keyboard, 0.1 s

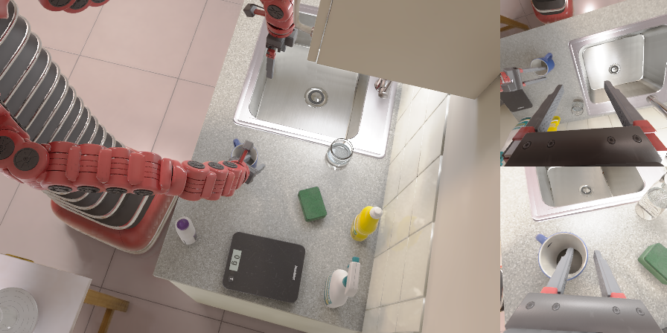R 28 1281 498, 33 80 50, 83 0 -56, 40. L 81 1030 692, 0 100 0, 39 0 92, 80. Camera 1355, 1 94 35, 100 -1 0

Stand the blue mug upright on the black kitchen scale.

R> x40
